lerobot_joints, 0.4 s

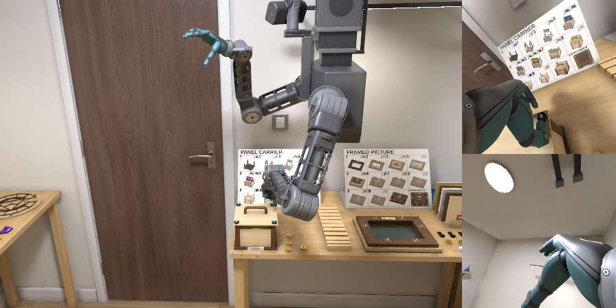R joints 61 7 -34 119 19 -56 50, 503 91 834, 53 77 -34, 48 6 88, 96, tips 15 -12 123, 21 106 124, 4 106 125, -13 107 122. L joints 18 31 -78 115 22 -51 7, 230 -60 136, -4 -2 -100, -30 95 0, 17, tips 17 -25 107, 17 -69 107, 6 -44 74, -10 -40 65. Torso joints 654. Base. Camera 210 1599 992, 11 -93 -35, -99 -11 -3
{"right_j1.pos": 60.9, "right_j2.pos": 7.0, "right_j3.pos": -33.9, "right_j4.pos": 119.1, "right_j5.pos": 19.2, "right_j6.pos": -56.3, "right_j7.pos": 50.1, "right_grip.pos": 100, "right_thumb_x.pos": 15.0, "right_thumb_y.pos": -12.1, "right_thumb_z.pos": 123.1, "right_index_x.pos": 21.1, "right_index_y.pos": 105.7, "right_index_z.pos": 124.2, "right_middle_x.pos": 4.0, "right_middle_y.pos": 106.3, "right_middle_z.pos": 125.3, "right_ring_x.pos": -12.5, "right_ring_y.pos": 106.7, "right_ring_z.pos": 121.6, "left_j1.pos": 17.8, "left_j2.pos": 30.7, "left_j3.pos": -78.0, "left_j4.pos": 114.8, "left_j5.pos": 21.8, "left_j6.pos": -51.0, "left_j7.pos": 7.0, "left_grip.pos": 18, "left_thumb_x.pos": 16.8, "left_thumb_y.pos": -24.5, "left_thumb_z.pos": 106.8, "left_index_x.pos": 17.3, "left_index_y.pos": -69.3, "left_index_z.pos": 107.4, "left_middle_x.pos": 6.4, "left_middle_y.pos": -43.7, "left_middle_z.pos": 73.9, "left_ring_x.pos": -10.3, "left_ring_y.pos": -40.3, "left_ring_z.pos": 65.4, "t1.pos": 654.1, "forward.pos": 0.0, "left.pos": 0.0, "turn_left.pos": 0.0}

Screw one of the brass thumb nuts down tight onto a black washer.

{"right_j1.pos": 60.9, "right_j2.pos": 7.0, "right_j3.pos": -33.9, "right_j4.pos": 119.1, "right_j5.pos": 19.2, "right_j6.pos": -56.3, "right_j7.pos": 50.1, "right_grip.pos": 100, "right_thumb_x.pos": 14.9, "right_thumb_y.pos": -12.0, "right_thumb_z.pos": 123.1, "right_index_x.pos": 21.1, "right_index_y.pos": 105.6, "right_index_z.pos": 124.3, "right_middle_x.pos": 3.9, "right_middle_y.pos": 106.3, "right_middle_z.pos": 125.3, "right_ring_x.pos": -12.6, "right_ring_y.pos": 106.7, "right_ring_z.pos": 121.6, "left_j1.pos": 19.5, "left_j2.pos": 31.6, "left_j3.pos": -76.2, "left_j4.pos": 122.9, "left_j5.pos": 23.6, "left_j6.pos": -58.6, "left_j7.pos": 8.8, "left_grip.pos": 18, "left_thumb_x.pos": 16.5, "left_thumb_y.pos": -23.9, "left_thumb_z.pos": 107.5, "left_index_x.pos": 16.8, "left_index_y.pos": -70.0, "left_index_z.pos": 108.1, "left_middle_x.pos": 6.4, "left_middle_y.pos": -43.8, "left_middle_z.pos": 74.0, "left_ring_x.pos": -10.3, "left_ring_y.pos": -40.2, "left_ring_z.pos": 65.9, "t1.pos": 654.0, "forward.pos": -0.1, "left.pos": 0.0, "turn_left.pos": 0.0}
